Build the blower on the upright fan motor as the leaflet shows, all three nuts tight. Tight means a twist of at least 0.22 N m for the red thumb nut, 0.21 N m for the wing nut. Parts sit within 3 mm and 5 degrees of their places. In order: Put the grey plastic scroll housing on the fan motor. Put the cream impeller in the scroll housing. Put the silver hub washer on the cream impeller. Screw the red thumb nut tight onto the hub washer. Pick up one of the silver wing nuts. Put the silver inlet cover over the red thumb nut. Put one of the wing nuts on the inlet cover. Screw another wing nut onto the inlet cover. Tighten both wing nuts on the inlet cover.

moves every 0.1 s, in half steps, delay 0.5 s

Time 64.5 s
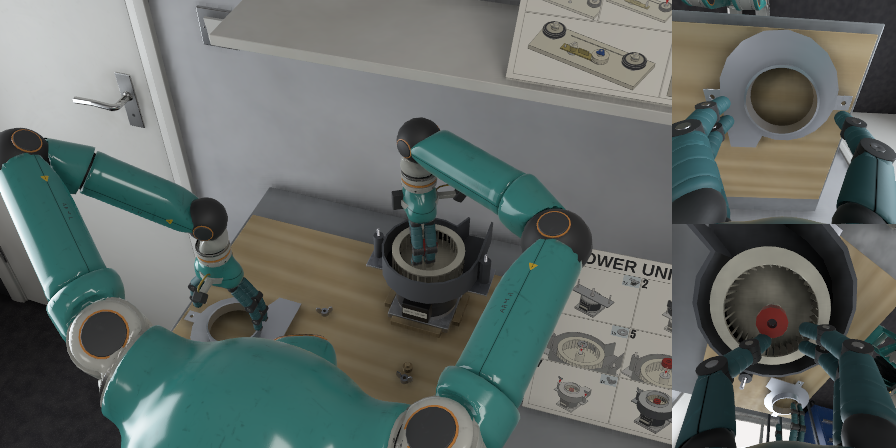C544 R521755498500600499513498401035t500473646i512524647m488524647e564695435 L431780486500600500408500538116t500567646i512434647m488434647e369680480

hold
hold
Rt500506500i500494500m500495500
hold
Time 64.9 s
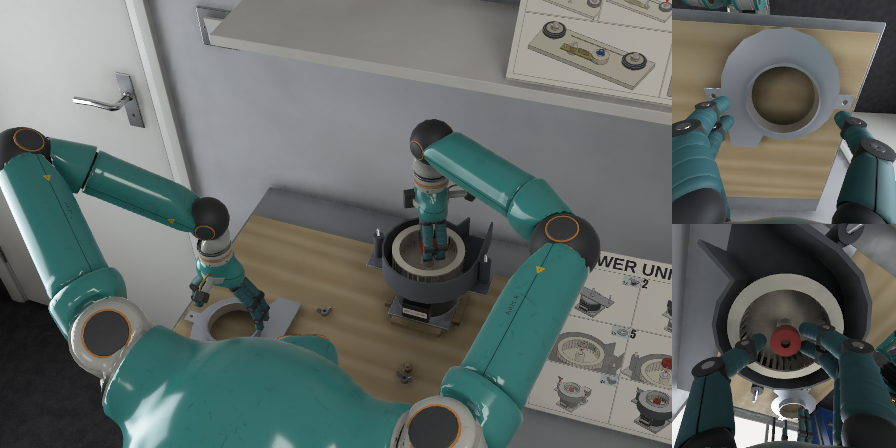C544 R523756500500600500512500401035t500472646i512524647m488524647e563696436 L431780486500600500408500538116t500567646i512434647m488434647e369680480

Rt500506500m500495500
Rt500505498i500496499m500496499
Rt500514494i500489496m500490496
Rt500522490i500483493m500483494
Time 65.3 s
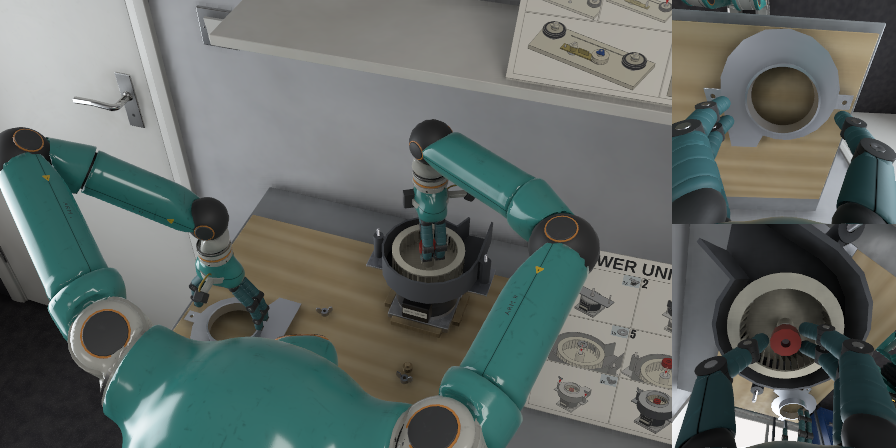C544 R523756500500600500512500401031t500475646i512524647m488524647e563696436 L431780486500600500408500538116t500567646i512434647m488434647e369680480

R500500500500510500500t500524489i500481493m500482493
R500500500500552500500i500481493m500482493
R500500500500592500500e497488499
R500500500500610500500
R500500500500614500500
R499500498500612500500e496484498
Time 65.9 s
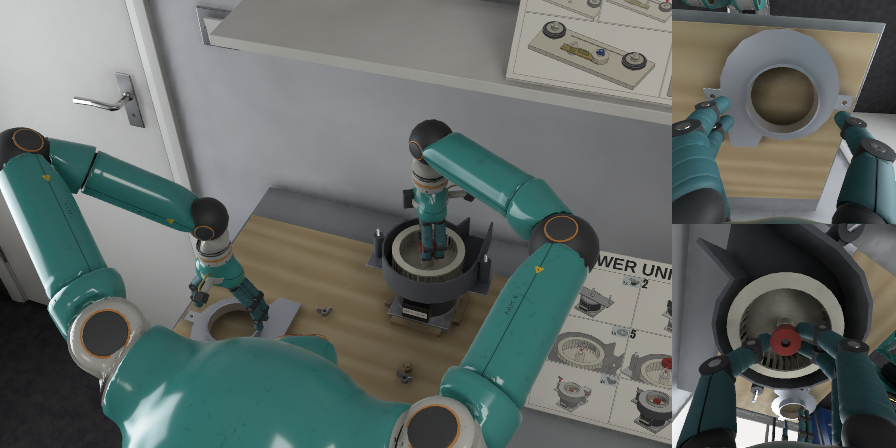C544 R523756500500600500511500401024t500479645i512520647m488521646e563696436 L431780486500600500408500538116t500567646i512434647m488434647e369680480

R499500498500612500500
R497500499500614500500
R497500499500610500500e495484499
R497500499500592500500
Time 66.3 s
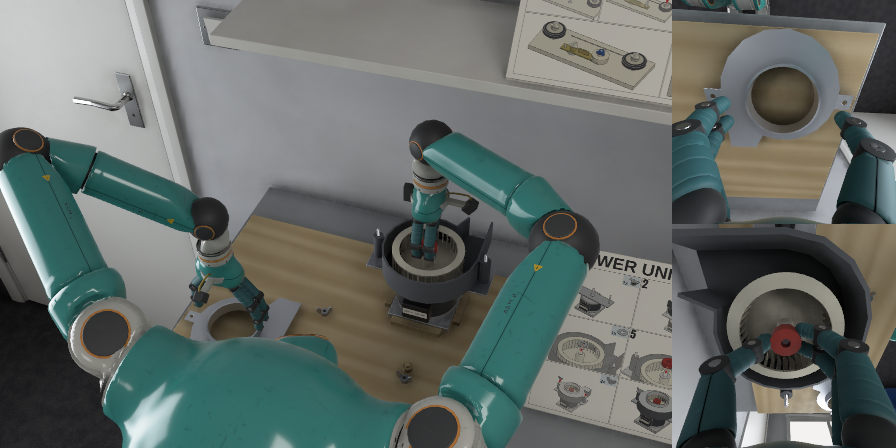C544 R524757500500600500446500416024t500480645i512520646m488520646e563694435 L431780486500600500408500538116t500567646i512434647m488434647e369680480

R498500501500576500500
R498500501500568500500
R498500501500566500500e495488499
R498500501500566500500
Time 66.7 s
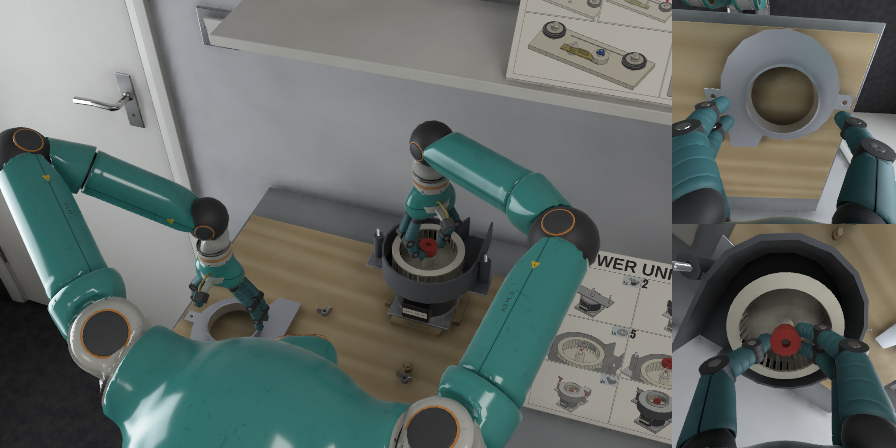C544 R524757500500600500401500484024t500480645i512520646m488520646e562691435 L431780486500600500408500538116t500567646i512434647m488434647e369680480

R498500501500568500500
R498500501500568500500e495488499
R498500501500568500500
R498500501500566500500
